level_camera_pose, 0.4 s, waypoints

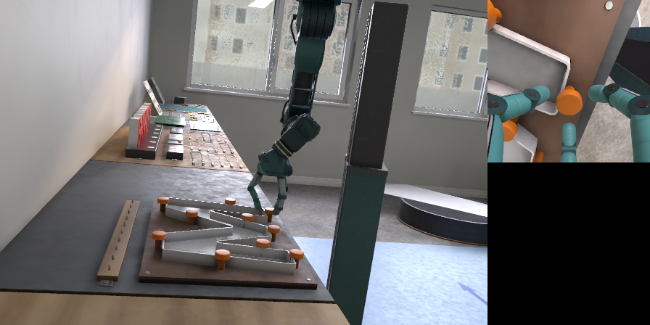R 116 363 1289, 1 100 -3, 99 -1 -13, 52, tips 0 -34 152, 30 17 153, -30 17 152. Base. Camera 422, 2 19 98, 99 -11 0
R529591572501600497599499487052t500500500i500500500m500500500 B500500500

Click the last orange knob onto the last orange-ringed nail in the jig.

R527579569501600497599499487052t500499500
